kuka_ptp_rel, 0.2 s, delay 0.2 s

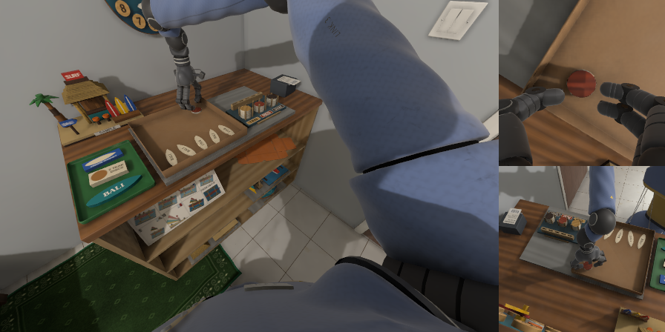R joints 116 0 -123 63 -72 37 -2, 935 68 53, 1 0 -100, -89 46 0, 48, tips 0 -36 159, 15 34 160, -15 34 160. Torso joints 462. Base. Camera 134 -20 456, 65 -15 -74, -23 -97 0

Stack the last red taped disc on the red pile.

PTP_REL {A1 -0.44, A2 0.13, A3 0.04, A4 0.16, A5 0.28, A6 -0.49, A7 0.18}
GRIP(48.5)
